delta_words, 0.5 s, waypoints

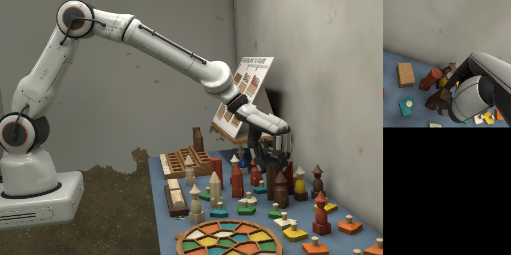R 201 338 1221, 1 100 0, 97 0 -25, 15, tips 22 42 177, 22 94 179, 9 61 105, -14 57 93, -30 56 84. Base. Camera 433, -1 17 99, 100 8 0

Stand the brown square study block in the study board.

R close 15t501517496i502481496m500500495r500500496l501500496 B500500500
